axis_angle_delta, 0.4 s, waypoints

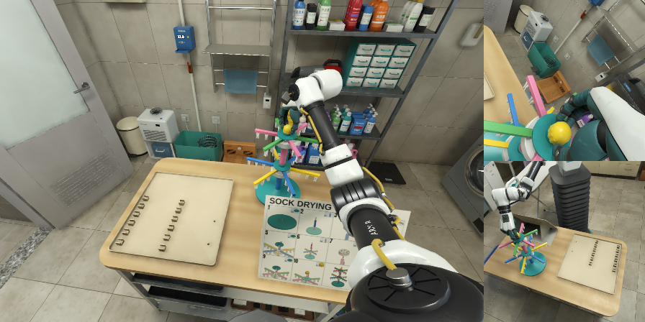R 544 -518 362, 0 0 -100, 99 -14 0, 29, tips 11 24 124, 25 69 126, 6 67 125, -10 42 56, -22 42 51. Base. Head -30 42. Camera 65 -48 790, 64 -37 -67, -50 -87 0

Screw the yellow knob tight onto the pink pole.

position: -0.1 0.0 0.1; rotation: 0.00 0.01 1.00 17.7; gripper: 3.3; thumb: 0.4 -0.1 0.0; index: -0.1 0.2 0.0; middle: 0.0 0.4 0.0; ring: 0.0 -0.1 0.7; little: 0.0 -0.3 0.6
base: 0.0 0.0 0.0
